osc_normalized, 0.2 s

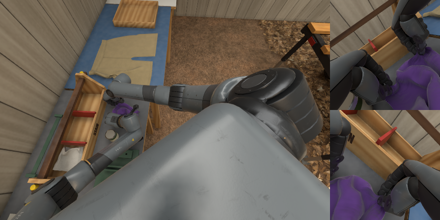R 616 -15 44, 1 -1 -100, 57 82 -1, 0, tips 17 35 122, 24 48 123, 6 45 123, -13 41 57. L 504 30 47, 25 7 -96, -72 -66 -23, 0, tips 17 -36 123, 24 -49 124, 6 -46 124, -14 -43 56. Base. Head -36 64. Camera 100 -36 783, 35 -26 -90, -58 -81 0

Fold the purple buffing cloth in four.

[0.000, 0.000, 0.000, 0.000, 0.000, 0.000, 1.00, 0.000, 0.000, 0.000, 0.000, 0.000, 0.000, 0.000, 0.000, 0.000, 0.000, 0.000, 0.000, 0.000, 0.000, 0.000, 0.000, 0.000, 0.000, 1.00, 0.000, 0.000, 0.000, 0.000, 0.000, 0.000, 0.000, 0.000, 0.000, 0.000, 0.000, 0.000, 0.000, 0.000, 0.000, 0.000, 0.000]
